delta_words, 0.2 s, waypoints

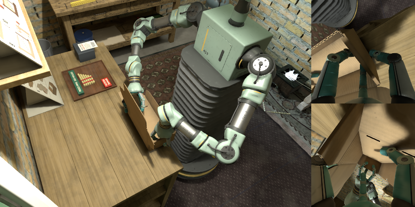R -35 1005 719, 11 54 -83, 99 3 15, 91, tips 0 -54 147, 47 27 147, -46 27 147. L 105 1006 541, 0 100 0, 48 0 -88, 35, tips 0 26 147, 22 -13 147, -21 -12 146. Base. Camera 1860, 6 79 61, 100 -7 0

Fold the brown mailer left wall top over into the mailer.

R right 2 down 11 away 2 tipaway 0 open 19t500503500i531506495m500501500 L right 4 up 43 near 8 tipaway 0 close 1t500500500i499500500m500500500 B500500500
